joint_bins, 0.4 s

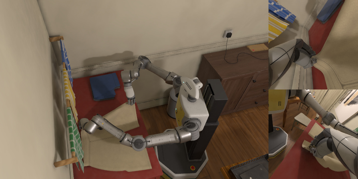R joints 80 59 -43 117 122 -78 -22, 506 -85 972, -1 0 -100, -21 98 0, 0, tips 18 48 131, 26 63 136, 6 63 135, -11 58 131. L joints 79 27 -37 51 79 -64 -47, 889 95 884, 35 -3 -94, -31 94 -14, 0, tips 18 -48 132, 26 -64 136, 6 -62 135, -11 -56 131. Torso joints 512. Base. Camera 541 1019 2328, -3 -67 -74, -100 4 0

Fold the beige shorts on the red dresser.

132 125 128 127 128 127 132 0 128 128 128 128 128 128 128 128 128 128 127 128 127 130 130 130 129 127 127 0 128 128 128 128 129 128 128 128 128 128 128 128 128 128 128 128
